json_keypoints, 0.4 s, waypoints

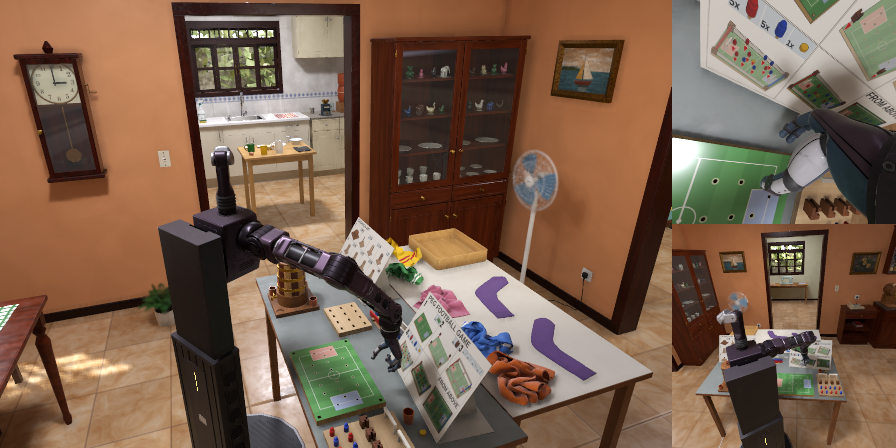R 233 -534 110, -40 42 -82, 39 -73 -56, 56, tips 13 5 104, 20 73 106, 5 73 106, -8 34 55, -18 33 50. Base. Camera -797 -1216 1127, 70 60 -38, 64 -76 -2
{"arm": {"points": [281.1, -583.4, 207.8, 217.9, -506.1, 131.2, 247.8, -561.0, 88.6], "thumb": [13.0, 5.0, 104.3], "index": [20.0, 72.9, 105.6], "middle": [5.1, 73.5, 105.5], "ring": [-8.2, 33.5, 55.4], "little": [-17.6, 33.0, 49.7]}, "base": [0.0, 0.0, 0.000]}

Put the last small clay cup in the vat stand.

{"arm": {"points": [233.9, -660.7, 194.8, 186.8, -600.6, 94.7, 192.7, -673.9, 76.6], "thumb": [13.1, 5.0, 104.4], "middle": [5.1, 73.6, 105.5], "ring": [-8.2, 33.3, 54.7], "little": [-17.3, 33.0, 49.8]}, "base": [0.0, -0.1, 0.000]}
